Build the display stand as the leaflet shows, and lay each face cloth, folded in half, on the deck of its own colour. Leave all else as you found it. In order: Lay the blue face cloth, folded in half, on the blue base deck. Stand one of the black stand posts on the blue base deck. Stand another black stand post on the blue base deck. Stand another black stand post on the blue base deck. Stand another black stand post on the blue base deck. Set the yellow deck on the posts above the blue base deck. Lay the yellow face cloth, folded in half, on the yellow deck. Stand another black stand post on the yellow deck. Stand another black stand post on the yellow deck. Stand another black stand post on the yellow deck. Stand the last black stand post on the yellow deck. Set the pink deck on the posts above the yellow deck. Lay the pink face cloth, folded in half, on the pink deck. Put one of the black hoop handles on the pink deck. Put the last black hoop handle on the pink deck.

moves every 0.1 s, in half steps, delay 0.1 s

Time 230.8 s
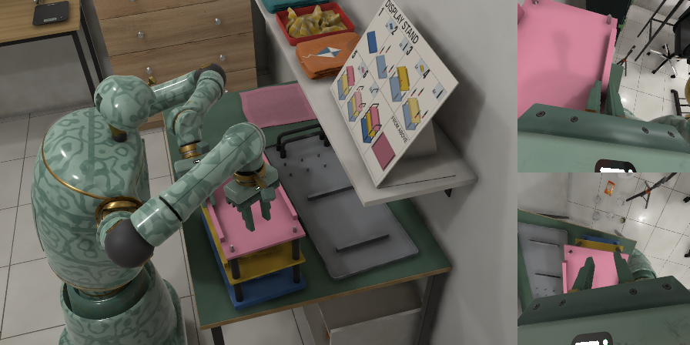C542 R481726457506600494424501435036e423694418 L448753496522573435405501469012e446724602

L500498500500500500510
L500498500500500500508
hold
hold
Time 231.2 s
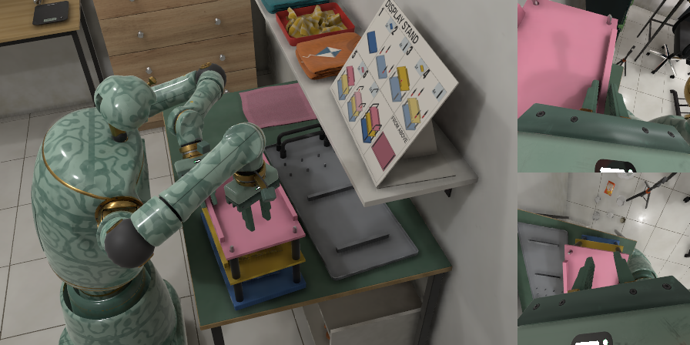C542 R481726457506600494424500435036e423694418 L448753496522573435405500468020e446724603

hold
hold
L498496500
L498490500500500500508
L498480500
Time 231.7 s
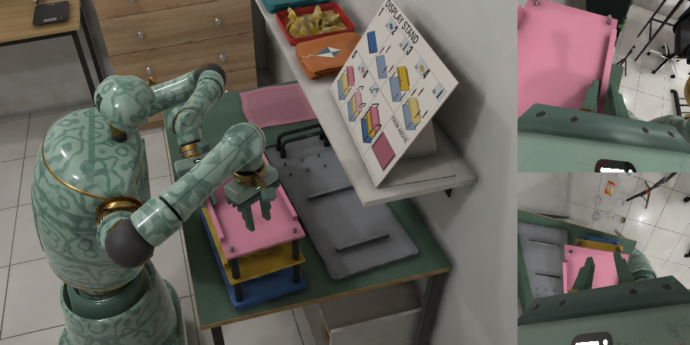C542 R481726457506600494424500435036e423694418 L448752496522573435405501469020e446724602

L498472502500500500509
L501470508
L504470518502502500500
L510476539508502501500
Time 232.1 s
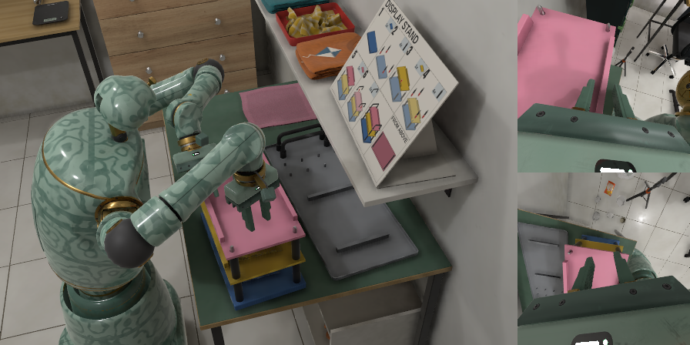C542 R481726457506600494424501435036e423694418 L448746498522573435405501469033e445721603

L516482557512502501505
L520484568512502501500
L522486574512502501500
L523486576514502500500
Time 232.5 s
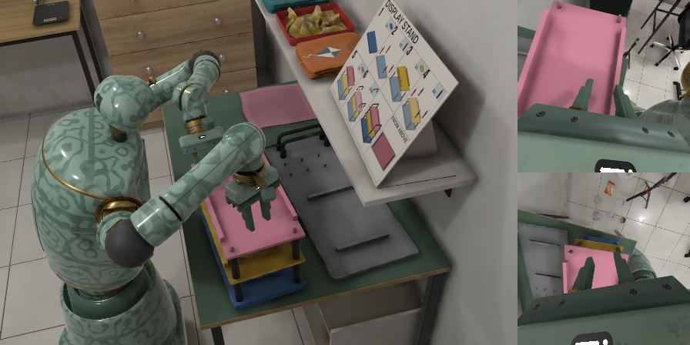C542 R481726457506600494424501435036e423694418 L452742511521578441405503470038e442718611

L522486574514502500505
L522488574514502500500
L523490576514502500500
L525494576514502500500
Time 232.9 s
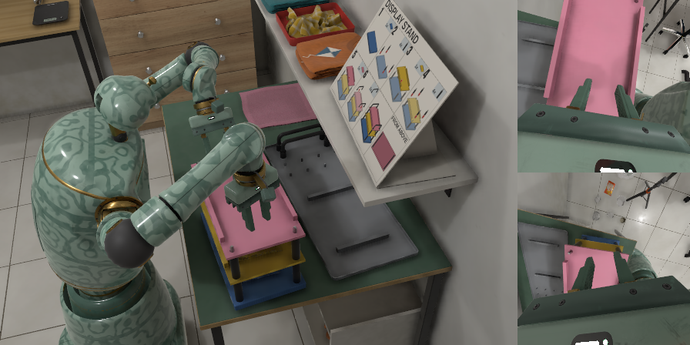C542 R481726457506600494424501435036e423694418 L457740527519584449404505473043e437717622

L528500573514502500505
L530508571516502500500
L532512571516500500503
L532514571514500498500
